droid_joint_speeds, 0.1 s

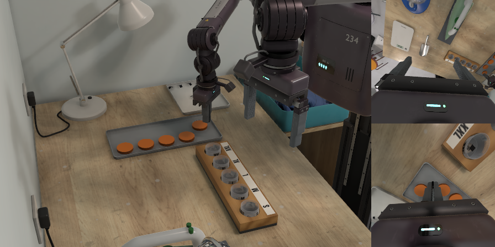R joints 79 106 -105 130 -69 -14 -3, 248 -402 884, 0 0 -100, 91 42 0, 4. L joints 144 6 -146 63 -85 67 122, 558 179 1269, 0 0 -100, 0 -100 0, 110. Torso joints 765. Base. Camera 1148 723 1774, -49 -68 -53, -81 59 -1

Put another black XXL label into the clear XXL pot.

[-0.02, -0.89, 0.11, 0.06, -0.17, -0.11, 0.97, 1.00, 0.01, 0.01, 0.01, 0.01, 0.00, -0.01, 0.01, 0.00, 0.000, 0.000, 0.000, 0.00]
